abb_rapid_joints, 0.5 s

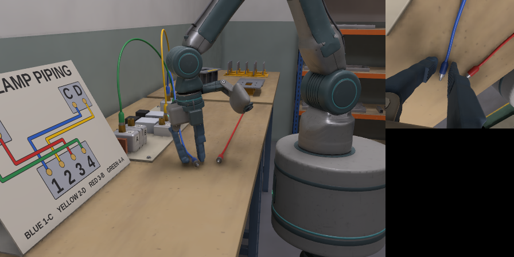R joints -40 20 122 1 46 -86, 336 260 20, -12 -9 -99, -81 -57 15, 27. Torso joints 125. Base. Camera 21 1154 374, 33 -90 -28, -94 -35 0
MoveAbsJ [-40.0,20.1,122.2,1.0,46.4,-86.2], vmax, fine, tool0;
g_MoveTo 27.2;
Set_torso [124.9];
Set_base [0.0,0.0,0.0];

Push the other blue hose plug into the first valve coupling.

MoveAbsJ [-39.8,21.2,122.6,1.0,44.7,-86.3], vmax, fine, tool0;
g_MoveTo 0.0;
Set_base [0.1,-0.2,0.0];
